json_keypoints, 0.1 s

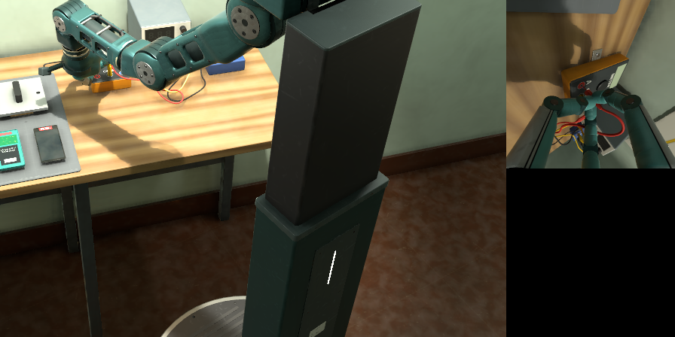R 643 16 74, 43 -54 -72, 46 -56 69, 0, tips 0 0 145, 10 6 150, -10 6 150. Base. Camera -767 811 1311, 51 -50 -70, -64 -76 8
{"arm": {"points": [591.0, 81.2, 160.8, 638.1, 21.8, 67.2, 647.3, 10.7, 81.1], "thumb": [0.0, -0.4, 144.8], "index": [9.6, 5.6, 149.7], "middle": [-9.7, 5.6, 149.5]}, "base": [0.0, 0.0, 0.000]}

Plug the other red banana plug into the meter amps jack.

{"arm": {"points": [590.9, 81.2, 156.7, 633.5, 27.5, 56.1, 652.0, 5.0, 84.1], "thumb": [0.0, 11.5, 136.7], "index": [-19.2, -11.4, 126.0], "middle": [19.2, -11.4, 125.4]}, "base": [-0.1, 0.0, 0.000]}
